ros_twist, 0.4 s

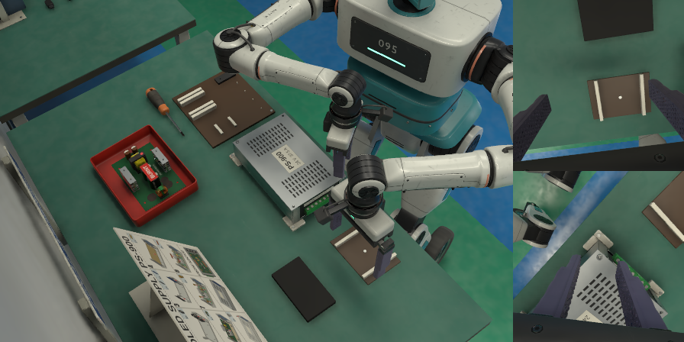R 336 23 120, 0 0 -100, 94 34 0, 46. L 519 191 167, 0 0 -100, -26 -97 0, 128. Base. Camera 1035 475 1267, -40 -43 -81, -65 75 -8

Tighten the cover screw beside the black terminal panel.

right_twist: {linear: {x: -0.041, y: -0.057, z: 0.139}, angular: {x: 0.00, y: -0.01, z: 0.00}}
right_gripper: {position: 0.090}
left_twist: {linear: {x: 0.000, y: 0.000, z: 0.000}, angular: {x: 0.00, y: 0.00, z: 0.00}}
left_gripper: {position: 0.128}
cmd_vel: {linear: {x: 0.000, y: 0.000}, angular: {z: 0.000}}
